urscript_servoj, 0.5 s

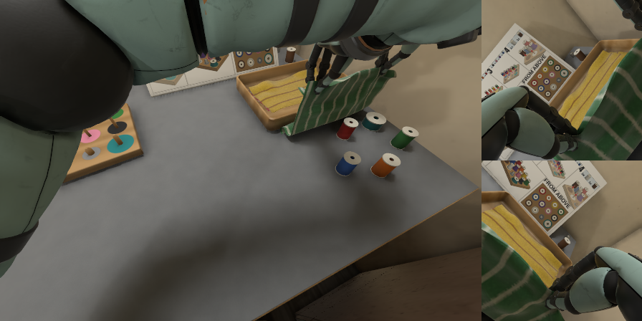R joints 108 86 -61 91 114 -71 30, 684 -292 127, 13 5 -99, 91 40 14, 0, tips 13 34 106, 18 43 106, 3 39 105. L joints 141 14 -81 63 108 -116 130, 618 -143 127, 13 3 -99, -96 -25 -13, 0, tips 11 -32 105, 18 -41 105, 3 -41 105. Torso joints 52. Base. Head 0 28. Camera 304 -3 314, 60 0 -80, 0 -100 0
servoj([1.8848, 1.4955, -1.0708, 1.5837, 1.9873, -1.2449, 0.5282]) # right
rq_move(255) # right
set_thumb([0.013, 0.034, 0.106]) # right
set_index([0.018, 0.043, 0.106]) # right
set_middle([0.003, 0.039, 0.105]) # right
servoj([2.4562, 0.2424, -1.4114, 1.0942, 1.8905, -2.0229, 2.2610]) # left
rq_move(255) # left
set_thumb([0.011, -0.032, 0.105]) # left
set_index([0.018, -0.041, 0.105]) # left
set_middle([0.003, -0.041, 0.105]) # left
set_torso([0.052])
set_base([0.000, 0.000, 0.0000])
set_head([-0.0003, 0.4888])

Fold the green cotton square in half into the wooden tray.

servoj([1.8827, 1.3824, -1.0951, 1.4666, 1.9642, -1.2681, 0.5097]) # right
set_thumb([0.019, 0.075, 0.079]) # right
set_index([0.015, 0.017, 0.090]) # right
set_middle([0.005, 0.027, 0.097]) # right
servoj([2.3865, 0.2496, -1.4044, 1.0390, 1.8265, -1.9584, 2.1672]) # left
set_thumb([0.018, -0.072, 0.080]) # left
set_index([0.014, -0.014, 0.089]) # left
set_middle([0.005, -0.028, 0.097]) # left
set_base([0.000, 0.000, -0.0002])
